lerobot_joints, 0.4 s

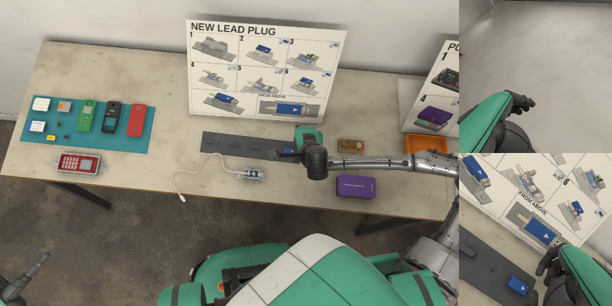R joints 115 48 -121 127 51 -73 103, 464 -140 45, 0 0 -100, 97 -24 0, 12, tips 17 28 106, 18 66 108, 6 43 74, -10 40 66, -21 39 59. L joints -39 12 74 121 143 -38 -6, 262 547 248, 88 -48 6, -43 -83 -35, 96, tips 15 12 123, 21 -106 124, 4 -106 125, -13 -107 122, -28 -104 102. Torso joints 239. Camera 166 113 1012, 30 -5 -95, -14 -99 1
{"right_j1.pos": 115.3, "right_j2.pos": 47.7, "right_j3.pos": -120.7, "right_j4.pos": 126.8, "right_j5.pos": 50.6, "right_j6.pos": -73.3, "right_j7.pos": 103.2, "right_grip.pos": 13, "right_thumb_x.pos": 17.5, "right_thumb_y.pos": 27.7, "right_thumb_z.pos": 106.5, "right_index_x.pos": 17.8, "right_index_y.pos": 66.2, "right_index_z.pos": 108.0, "right_middle_x.pos": 5.7, "right_middle_y.pos": 43.4, "right_middle_z.pos": 73.9, "right_ring_x.pos": -9.8, "right_ring_y.pos": 40.3, "right_ring_z.pos": 65.7, "right_little_x.pos": -21.5, "right_little_y.pos": 39.2, "right_little_z.pos": 59.4, "left_j1.pos": -39.1, "left_j2.pos": 11.8, "left_j3.pos": 74.0, "left_j4.pos": 121.1, "left_j5.pos": 143.4, "left_j6.pos": -38.2, "left_j7.pos": -6.1, "left_grip.pos": 100, "left_thumb_x.pos": 15.0, "left_thumb_y.pos": 12.0, "left_thumb_z.pos": 123.1, "left_index_x.pos": 21.1, "left_index_y.pos": -105.6, "left_index_z.pos": 124.2, "left_middle_x.pos": 4.0, "left_middle_y.pos": -106.2, "left_middle_z.pos": 125.3, "left_ring_x.pos": -12.6, "left_ring_y.pos": -106.9, "left_ring_z.pos": 121.5, "left_little_x.pos": -28.1, "left_little_y.pos": -104.4, "left_little_z.pos": 102.2, "t1.pos": 238.5}

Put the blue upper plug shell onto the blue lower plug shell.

{"right_j1.pos": 114.3, "right_j2.pos": 47.5, "right_j3.pos": -121.2, "right_j4.pos": 126.4, "right_j5.pos": 49.2, "right_j6.pos": -73.0, "right_j7.pos": 103.8, "right_grip.pos": 13, "right_thumb_x.pos": 17.5, "right_thumb_y.pos": 27.6, "right_thumb_z.pos": 106.5, "right_index_x.pos": 17.8, "right_index_y.pos": 66.2, "right_index_z.pos": 107.9, "right_middle_x.pos": 5.7, "right_middle_y.pos": 43.4, "right_middle_z.pos": 74.0, "right_ring_x.pos": -9.8, "right_ring_y.pos": 40.3, "right_ring_z.pos": 65.7, "right_little_x.pos": -21.5, "right_little_y.pos": 39.5, "right_little_z.pos": 58.6, "left_j1.pos": -39.1, "left_j2.pos": 11.8, "left_j3.pos": 73.9, "left_j4.pos": 121.1, "left_j5.pos": 143.4, "left_j6.pos": -38.2, "left_j7.pos": -6.1, "left_grip.pos": 100, "left_thumb_x.pos": 15.0, "left_thumb_y.pos": 12.0, "left_thumb_z.pos": 123.1, "left_index_x.pos": 21.1, "left_index_y.pos": -105.6, "left_index_z.pos": 124.2, "left_middle_x.pos": 4.0, "left_middle_y.pos": -106.2, "left_middle_z.pos": 125.3, "left_ring_x.pos": -12.6, "left_ring_y.pos": -106.9, "left_ring_z.pos": 121.5, "left_little_x.pos": -28.1, "left_little_y.pos": -104.4, "left_little_z.pos": 102.2, "t1.pos": 238.5}
